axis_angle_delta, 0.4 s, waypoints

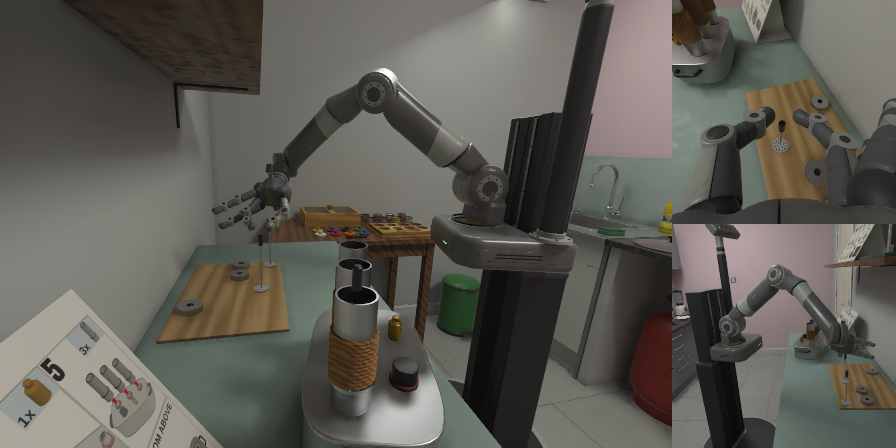R 672 57 203, 9 84 -54, 99 -10 0, 23, tips 0 -24 176, 30 125 157, 0 22 178, -30 124 157. Base. Camera 446 896 419, 2 -97 -24, -100 -3 4

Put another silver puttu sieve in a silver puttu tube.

position: 0.0 0.0 -4.4; rotation: -0.61 -0.41 -0.67 0.1; gripper: 2.5; thumb: 0.0 -0.1 0.0; index: 0.0 0.0 0.0; middle: 0.0 0.1 0.0; ring: 0.0 0.1 0.0
